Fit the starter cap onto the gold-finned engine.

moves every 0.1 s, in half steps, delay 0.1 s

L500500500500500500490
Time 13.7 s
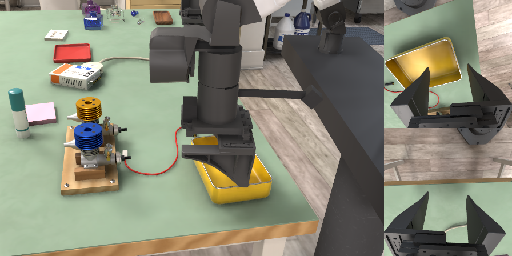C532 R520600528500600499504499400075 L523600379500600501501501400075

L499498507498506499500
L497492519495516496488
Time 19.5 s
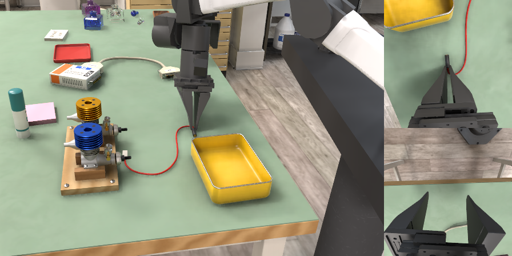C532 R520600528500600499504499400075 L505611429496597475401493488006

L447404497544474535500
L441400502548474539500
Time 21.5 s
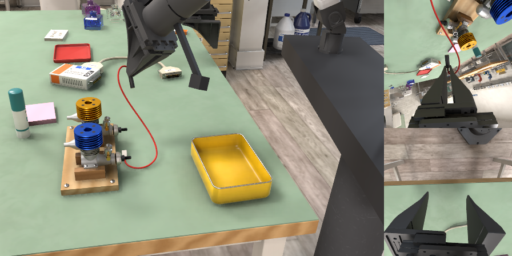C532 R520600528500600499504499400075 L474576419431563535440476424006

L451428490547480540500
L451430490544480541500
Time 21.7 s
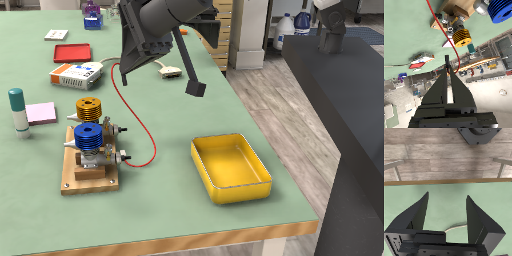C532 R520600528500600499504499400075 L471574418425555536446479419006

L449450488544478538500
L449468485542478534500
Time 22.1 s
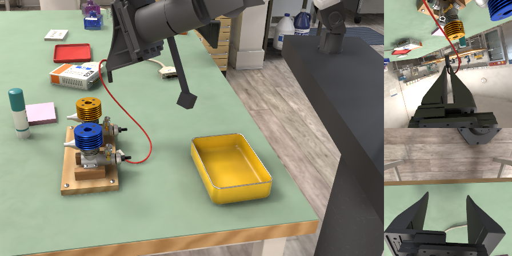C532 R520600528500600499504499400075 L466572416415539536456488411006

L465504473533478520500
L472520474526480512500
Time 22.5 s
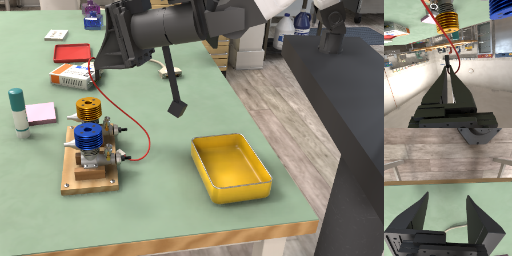C532 R520600528500600499504499400075 L462570413409526533465497406006

L492530485
hold
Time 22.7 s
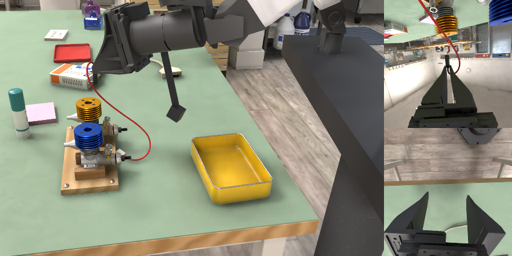C532 R520600528500600499504499400075 L461572412408524532467499406006

hold
hold
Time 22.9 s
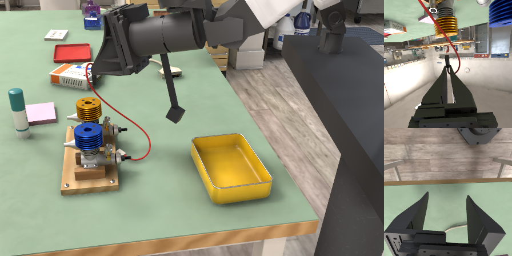C532 R520600528500600499504499400075 L461572412408524531468500405006

hold
hold
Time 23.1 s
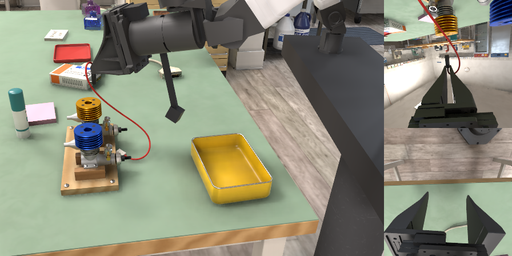C532 R520600528500600499504499400075 L460571412408523531468500405006

hold
hold
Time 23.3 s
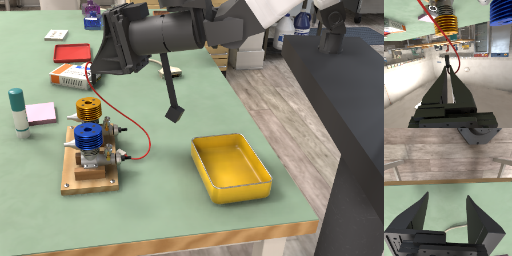C532 R520600528500600499504499400075 L460571412408523531468500405006

hold
hold
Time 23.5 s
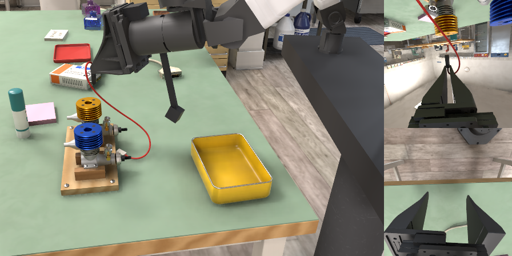C532 R520600528500600499504499400075 L460571412408523531468500405006

hold
hold
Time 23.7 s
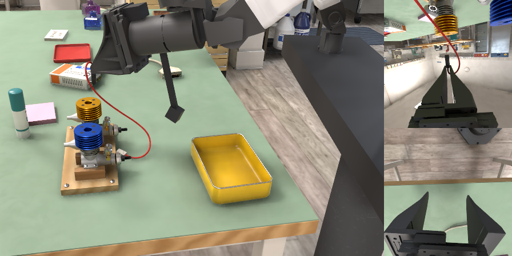C532 R520600528500600499504499400075 L460571412408523531468500405006

hold
hold
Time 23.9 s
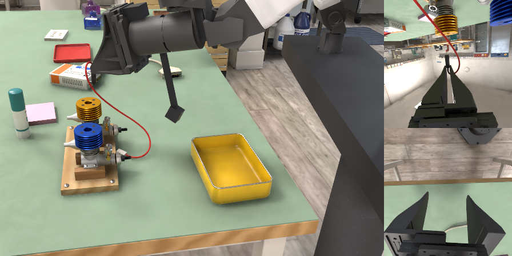C532 R520600528500600499504499400075 L460571412408523531468500405006

hold
hold
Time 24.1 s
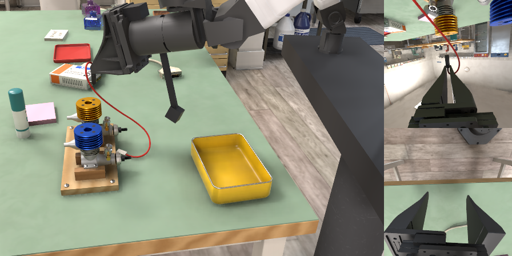C532 R520600528500600499504499400075 L460571412408523531468500405006

hold
hold
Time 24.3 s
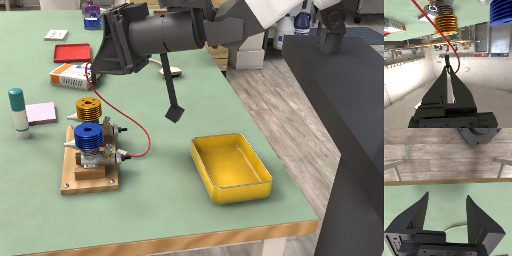C532 R520600528500600499504499400075 L460571412408523531468500405006

hold
hold
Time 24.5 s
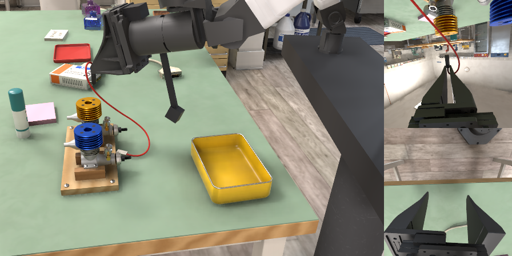C532 R520600528500600499504499400075 L460571412408523531468500405006

hold
hold
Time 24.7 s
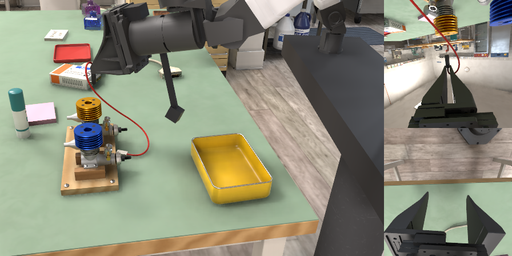C532 R520600528500600499504499400075 L460571412408523531468500405006

hold
hold
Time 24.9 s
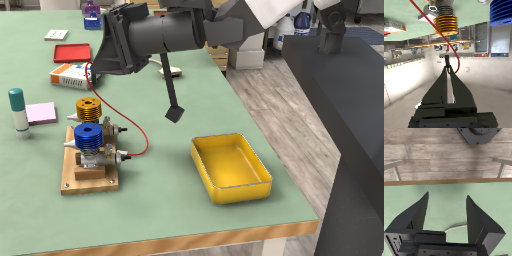C532 R520600528500600499504499400075 L460571412408523531468500405006

hold
hold
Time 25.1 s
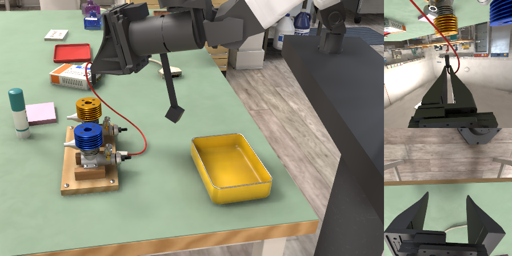C532 R520600528500600499504499400075 L460571412408523531468500405006

hold
hold
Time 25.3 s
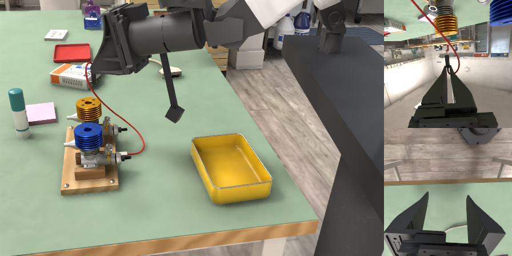C532 R520600528500600499504499400075 L460571412408523531468500405006

hold
hold
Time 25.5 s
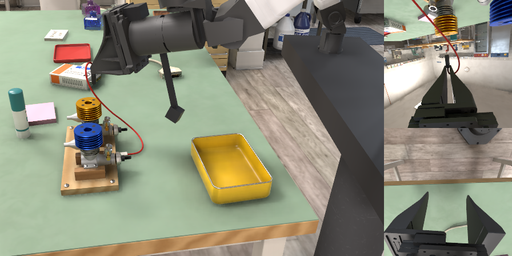C532 R520600528500600499504499400075 L460572412408523531468500405006

hold
hold
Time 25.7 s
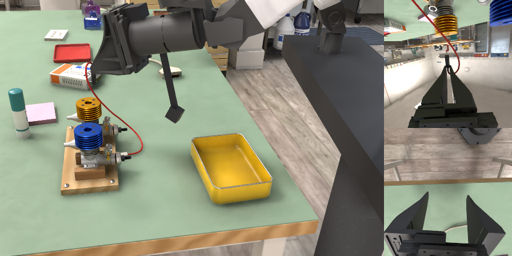C532 R520600528500600499504499400075 L460572412408523531468500405006

hold
hold
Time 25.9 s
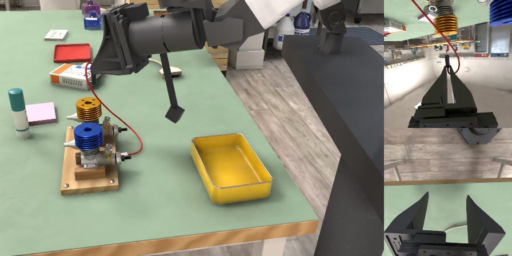C532 R520600528500600499504499400075 L460572412408523531468500405006

hold
hold
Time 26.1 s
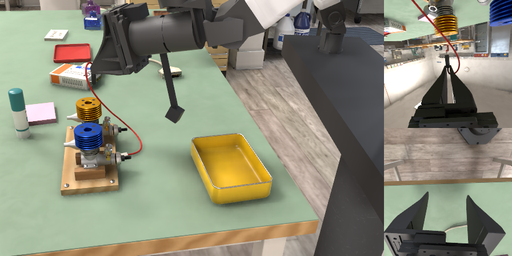C532 R520600528500600499504499400075 L460572412408523531468500405006

hold
hold
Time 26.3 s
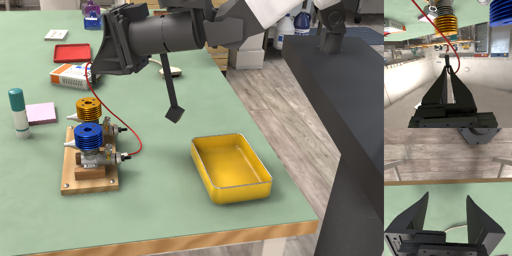C532 R520600528500600499504499400075 L460572412408523531468500405006

hold
hold
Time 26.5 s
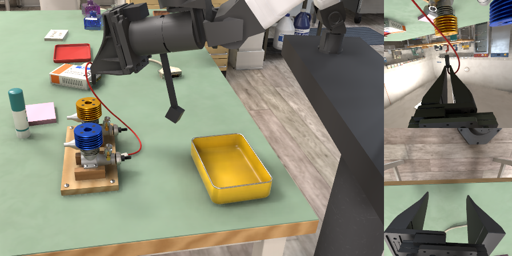C532 R520600528500600499504499400075 L460572412408523531468500405006

hold
L497524492501496498500
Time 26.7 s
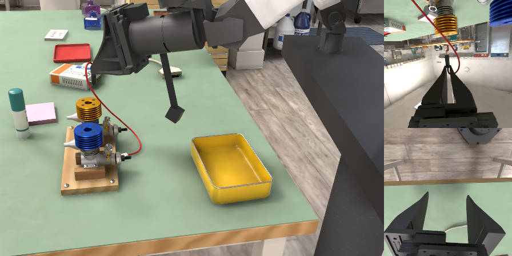C532 R520600528500600499504499400075 L460572412408523531468500405006

L488514495503496503500
L479506497505494504500
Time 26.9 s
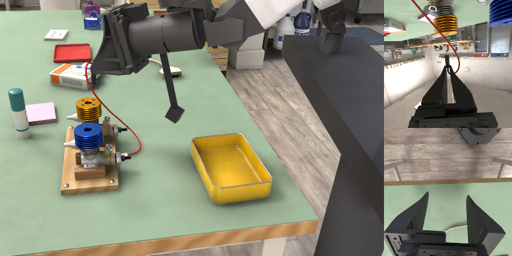C532 R520600528500600499504499400075 L460571412408523531468500405006

L474514499506494505500
L472522499506494505500
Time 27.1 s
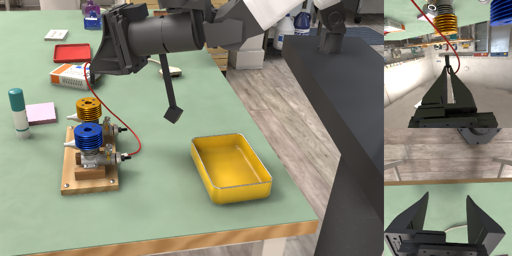C532 R520600528500600499504499400075 L460572412408522531468500405006

L470524498506494505500
L473522498506494505500
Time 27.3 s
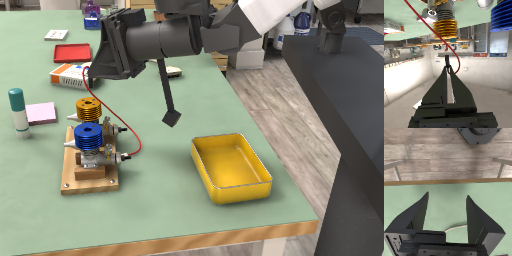C532 R520600528500600499504499400075 L459574412407522531469501405006

L476516498
L479510497
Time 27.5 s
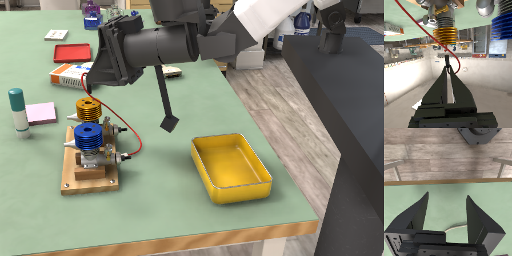C532 R520600528500600499504499400075 L458577412407522530469502405006

L480504499503496505500
L483500498
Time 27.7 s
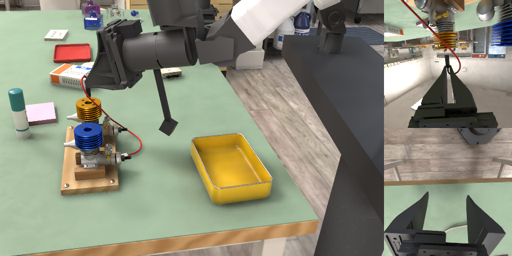C532 R520600528500600499504499400075 L457578412407522530470502405006

L489502498502498501500
L494504498
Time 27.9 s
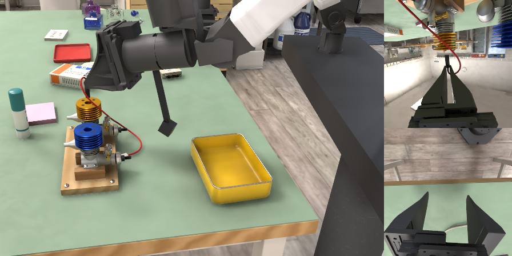C532 R520600528500600499504499400075 L457578412407522530470502405006

L496504499500498500500
hold
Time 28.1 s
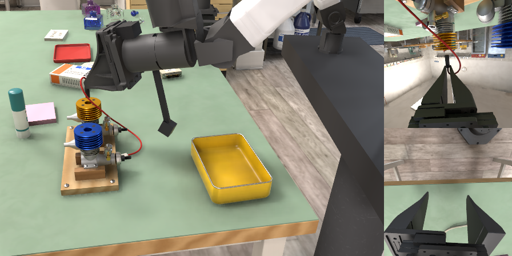C532 R520600528500600499504499400075 L457578412407522530470502405006

hold
L498518499500500497500
L500530500500500494500
L501538498499500492500
L503542500
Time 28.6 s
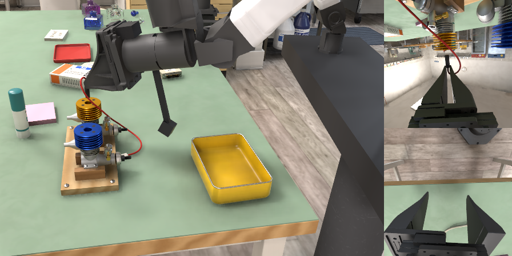C532 R520600528500600499504499400075 L457578412407522530470502405006

L503546500498500490500
L503546500
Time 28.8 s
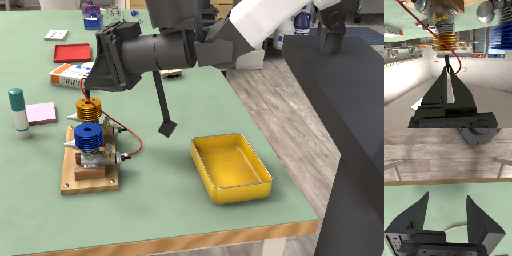C532 R520600528500600499504499400075 L457579412407522530470503405006

L503546500498500490500
L503546500
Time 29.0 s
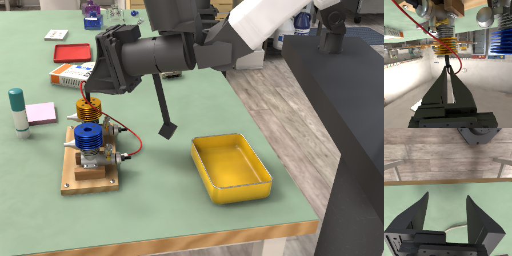C532 R520600528500600499504499400075 L457580412407523530470503405006

L503546500
L503542500499500492500
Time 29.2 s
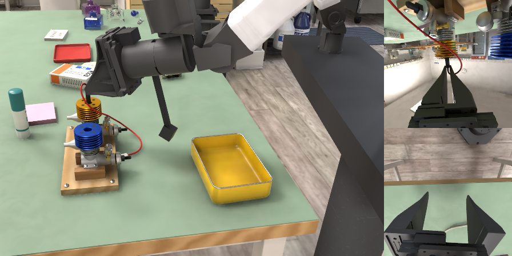C532 R520600528500600499504499400075 L457582412408524530470503405006

hold
hold
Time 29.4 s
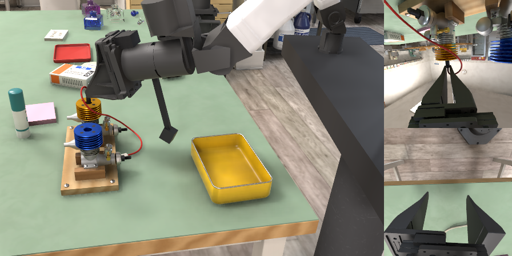C532 R520600528500600499504499400075 L457583412408525530470503405006

L515562497497500485500
L528592495495500475500
L542626491493500465500
L556658490491500455500
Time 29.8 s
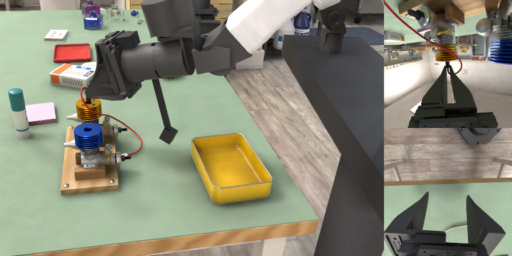C532 R520600528500600499504499400075 L457583412408525530470503405006

L571692487490500444500
L588728483488498431500
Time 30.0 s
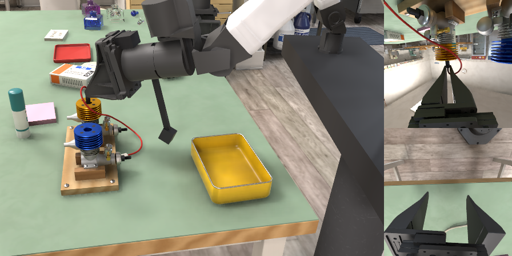C532 R520600528500600499504499400075 L457584412408524530470503405006

L608752479486498422500
L624778475483498412500
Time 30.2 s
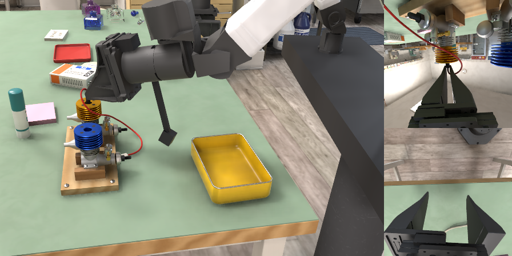C532 R520600528500600499504499400075 L457585412408525530470503405006

L637792473482498408500
L645800469481498402500
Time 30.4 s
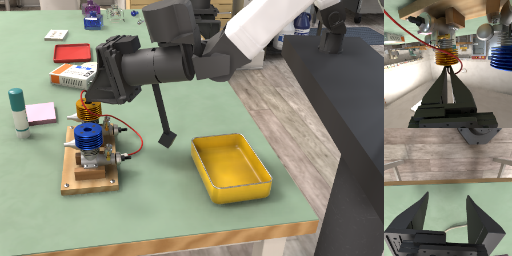C532 R520600528500600499504499400075 L458586412408525530470503405006

L635788471481498405500
L623768474482498411500
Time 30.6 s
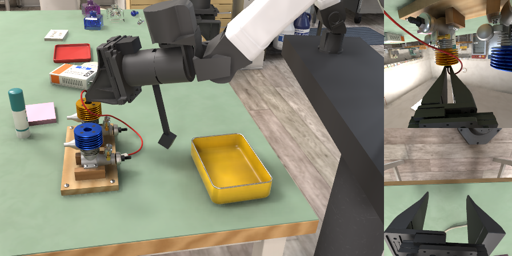C532 R520600528500600499504499400075 L458587412408524530470503405006

L605738479484498420500
L587706482488498431500
L568672485489498443500
L552640489491498452500
L538606493493500462500
L524576497495500472500
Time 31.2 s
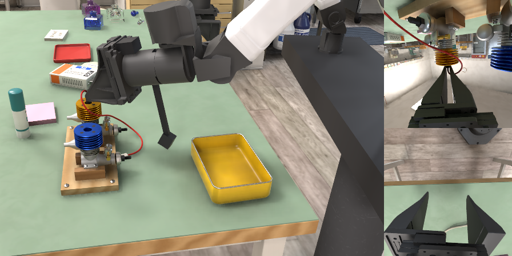C532 R520600528500600499504499400075 L457586413407523530470503405006

L514548499497500479500
L506520500498500487500
L497482500500500497500
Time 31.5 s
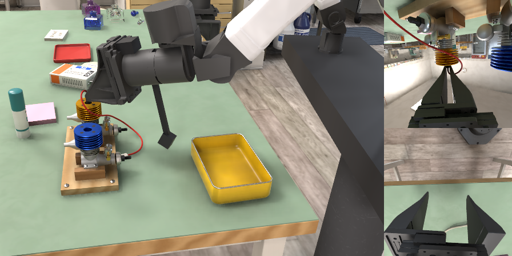C532 R520600528500600499504499400075 L457585413408523530469503405006

L490446499502500507500
L490440499502500510500
